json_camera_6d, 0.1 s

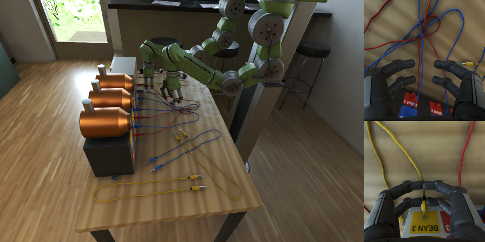R -215 -220 1216, -9 75 66, 13 66 -74, 0, tips 19 -7 129, 18 4 129, -18 11 129, -18 -12 129. L -56 -107 983, -6 75 66, 60 55 -58, 34, tips 18 25 131, 18 -25 131, -18 -25 130, -18 25 131. Base. Camera 672, 6 -75 -66
{"right": {"position": [-0.215, -0.220, 1.216], "rotation": [0.987, -0.018, 0.158, 0.130, 0.663, -0.737], "gripper": 0.000, "thumb": [0.019, -0.007, 0.129], "index": [0.018, 0.004, 0.129], "middle": [-0.018, 0.011, 0.129], "ring": [-0.018, -0.012, 0.129]}, "left": {"position": [-0.056, -0.107, 0.983], "rotation": [0.800, -0.357, 0.482, 0.597, 0.553, -0.581], "gripper": 0.034, "thumb": [0.018, 0.025, 0.131], "index": [0.018, -0.025, 0.131], "middle": [-0.018, -0.025, 0.130], "ring": [-0.018, 0.025, 0.131]}, "base": [0.000, 0.000, 0.000]}

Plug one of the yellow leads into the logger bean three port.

{"right": {"position": [-0.220, -0.220, 1.216], "rotation": [0.987, -0.018, 0.159, 0.130, 0.663, -0.737], "gripper": 0.000, "thumb": [0.018, 0.012, 0.113], "index": [0.018, -0.025, 0.103], "middle": [-0.018, -0.018, 0.106], "ring": [-0.018, 0.018, 0.106]}, "left": {"position": [-0.055, -0.107, 0.983], "rotation": [0.800, -0.357, 0.482, 0.597, 0.553, -0.581], "gripper": 0.033, "thumb": [0.018, 0.024, 0.131], "index": [0.018, -0.026, 0.131], "middle": [-0.018, -0.025, 0.130], "ring": [-0.018, 0.024, 0.131]}, "base": [0.000, 0.000, 0.000]}
